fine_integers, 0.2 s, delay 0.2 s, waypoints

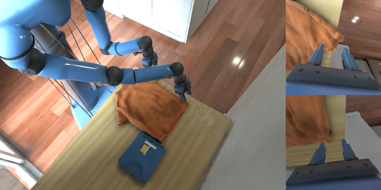R 666 159 62, 40 -4 -92, 8 100 -1, 48. L 405 229 61, 22 -6 -97, 11 99 -4, 54. Base. Camera 757 -416 1135, -26 38 -89, 87 49 -5
66648,15870,6205,1066,27255,-296,4802,40470,22898,6057,1488,29125,-686,5435,0,0,0

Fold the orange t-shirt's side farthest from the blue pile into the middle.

65764,15934,3195,986,27272,-193,4802,40140,23561,2710,2802,29463,-2099,5735,58,-9,-2
